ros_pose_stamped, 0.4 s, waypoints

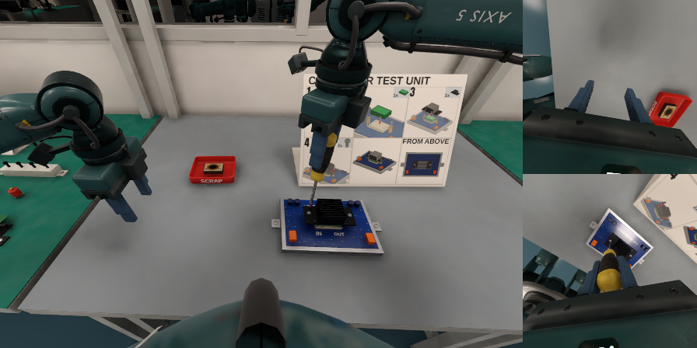R 409 -107 1016, -1 0 -100, 75 -67 0, 29. L 381 245 921, 0 0 -100, 100 -4 0, 56. Base. Head 0 43. Camera 112 0 1248, 73 0 -68, 0 -100 0
right_pose: {position: {x: 0.4091, y: -0.1069, z: 1.0156}, orientation: {x: 0.913, y: 0.409, z: -0.004, w: 0.001}}
right_gripper: {position: 0.0288}
left_pose: {position: {x: 0.3808, y: 0.2454, z: 0.9210}, orientation: {x: 0.722, y: 0.692, z: -0.001, w: 0.002}}
left_gripper: {position: 0.0562}
base: {forward: 0.0000, left: 0.0000, turn_left: 0.000}
head: {pan: 0.000, tilt: 0.750}

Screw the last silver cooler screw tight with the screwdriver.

right_pose: {position: {x: 0.4074, y: -0.1076, z: 1.0158}, orientation: {x: 0.622, y: 0.783, z: -0.002, w: 0.000}}
right_gripper: {position: 0.0000}
left_pose: {position: {x: 0.3811, y: 0.2448, z: 0.9211}, orientation: {x: 0.718, y: 0.696, z: -0.001, w: 0.000}}
